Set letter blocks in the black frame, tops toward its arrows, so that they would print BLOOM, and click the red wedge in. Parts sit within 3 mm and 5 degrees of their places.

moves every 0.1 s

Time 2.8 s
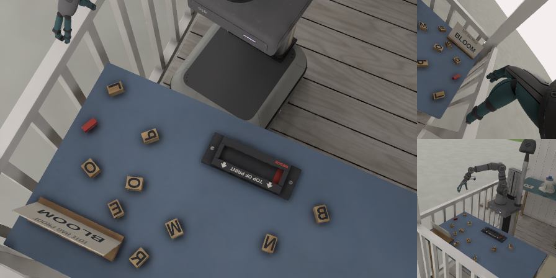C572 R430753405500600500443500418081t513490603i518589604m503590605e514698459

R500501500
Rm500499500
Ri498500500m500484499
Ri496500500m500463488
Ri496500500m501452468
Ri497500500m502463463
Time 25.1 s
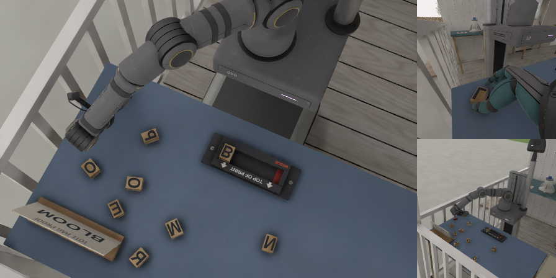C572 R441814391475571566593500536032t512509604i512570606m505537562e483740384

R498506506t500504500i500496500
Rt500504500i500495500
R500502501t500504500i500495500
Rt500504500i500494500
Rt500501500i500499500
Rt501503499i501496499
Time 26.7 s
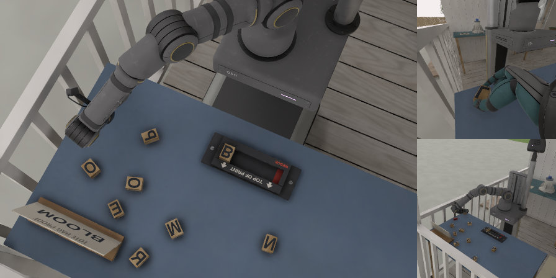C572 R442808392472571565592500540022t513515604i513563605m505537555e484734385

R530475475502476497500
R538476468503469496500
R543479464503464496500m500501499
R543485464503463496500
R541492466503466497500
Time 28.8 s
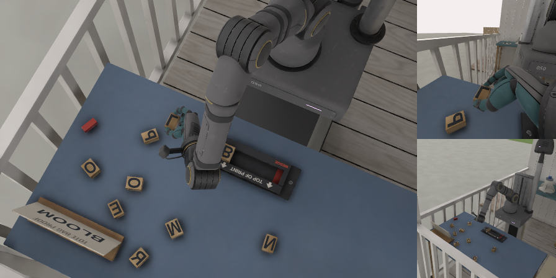C572 R483800362440571537543490590023t513515604i513562605m505538553e520713368

R500501500 B500568501
B500569501
B500566500
B500561500
B500553500
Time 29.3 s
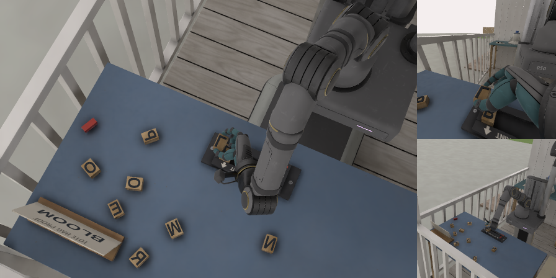C572 R513800348440571537543490590023t513515604i513562605m505538553e549713354

B500543500
B500530500
B500516500
hold
hold
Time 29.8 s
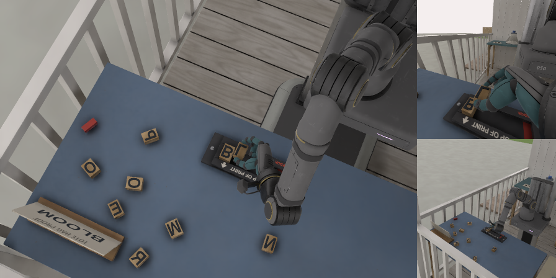C572 R522800343440571537543490590023t513515604i513562605m505538553e562713348

hold
hold
hold
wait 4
R499511500501500500500
R498520500502499499500
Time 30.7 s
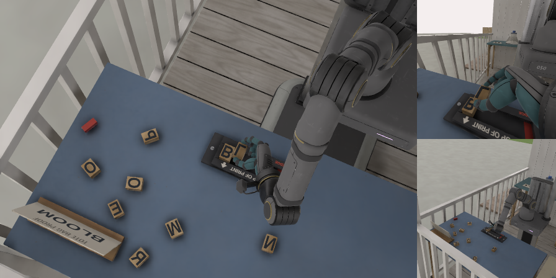C572 R522801343440571537543489590023t513515604i513562605m505538553e561713348

R498525500503499499500
R498523500503499499500
R499520499
R499518499502500499500
R500515499502500499500
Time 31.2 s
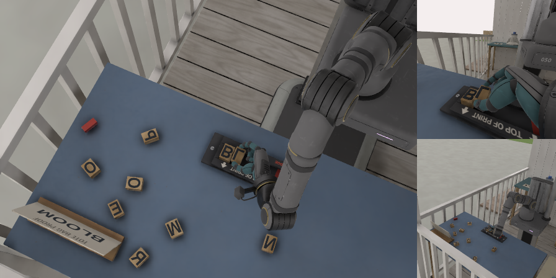C572 R521810343440570539542485590023t513515604i513562605m505538553e559721344

R499511499
R499507498
R498504497499500500500
R500504498494500503500
R501504501489500505500
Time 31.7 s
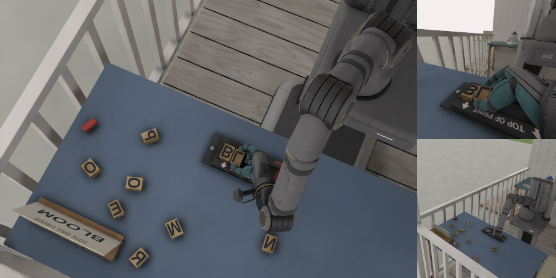C572 R521812342440570538542488590023t513515604i513563605m505538553e558723343

R502505504487500506500
R501505505489500505500
R500504504
R498503503
hold
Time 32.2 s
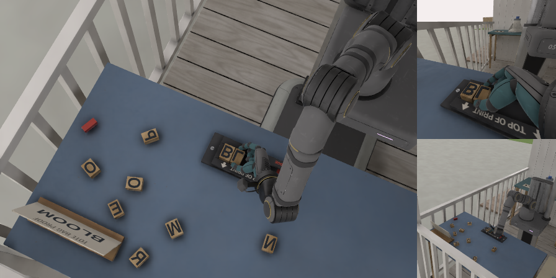C572 R521814344436571530542500591023t513515604i513563605m505538553e559719346

R498501501
hold
hold
hold
Rt502509499i501491499
Rt500503500i500497500
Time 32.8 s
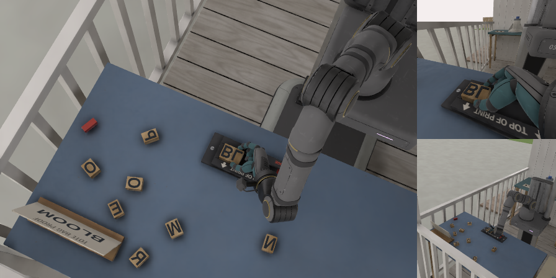C572 R521813344436571530542500591023t513515604i513563606m505538553e559719346

Rt500499500i500501500
Rt499499500i500501500
Rt500498500i500502500
Rt500498500i500502500
hold
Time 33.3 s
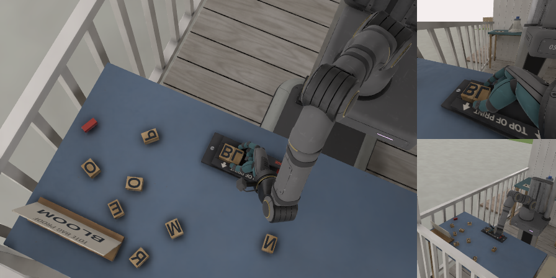C572 R521813344436571530542500591028t513512605i512566606m505538553e559719346

Ri500502500m500500501
Rt500499500i500502500m500499504
R500499500t500494500i500507500m500498506
R500496500m500499506
R500490500m500500505
R499485501500499500500
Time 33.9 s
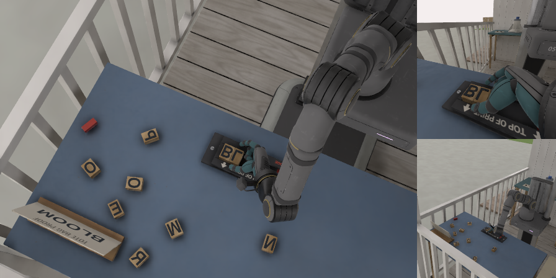C572 R521811344436571530542500591036t513506605i512573606m505536560e559718346

R492484508500496501500m500500502
R484486517501491503500
R471487530502483506500m500500501
R462487539503476508500
R456486541502469510500
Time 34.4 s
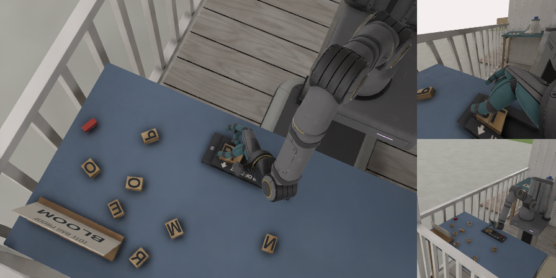C572 R513806351428567520527501596037t513506605i512573606m505536562e561710351

R455487538501464511500
R459490526500461511500
R463493514500461509500
R467496498499461507500
R467498486498461505500
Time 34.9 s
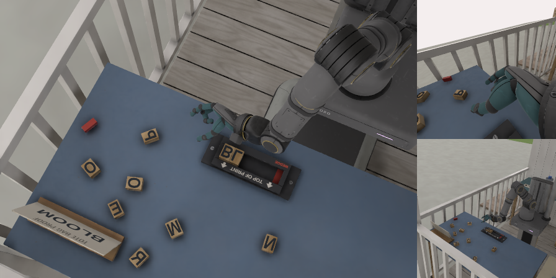C572 R495801360420556479475500597037t513506605i512573606m505536562e563703357

R466500475498460503500e486503512
R463502468499460502500e480506515
R459504464500459500500e476510516
R455506463501460499500e473514518
R452508467503461498500
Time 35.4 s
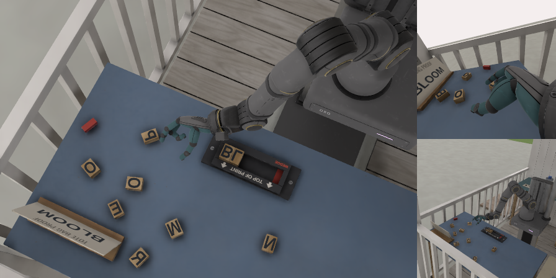C572 R479801345446554435423500564037t513506605i512573606m505536562e556706363

R451510473504463497500
R452512482505466497500
R455512490505469498500
R461513498505474499500
R469512502504479499500
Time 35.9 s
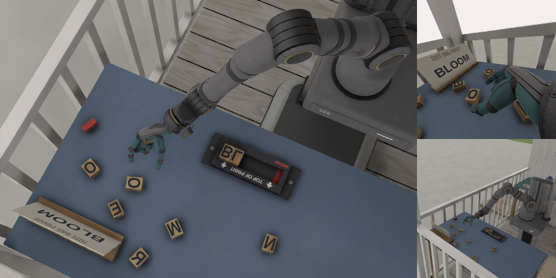C572 R461806339481561423403500524037t513506605i512573606m505536562e543716374

R478511504503485499500
R485509504502490500500
R491506503501494500500
R495504502501497500500
hold
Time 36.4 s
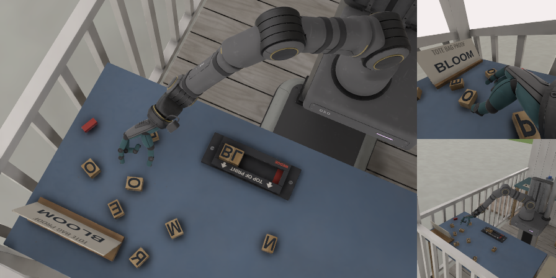C572 R457809340491563423401500512037t513506605i512573606m505536562e538723379

hold
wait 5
R498506490
R497512482
R496516474
R496516475500500501500t500502500i500499500
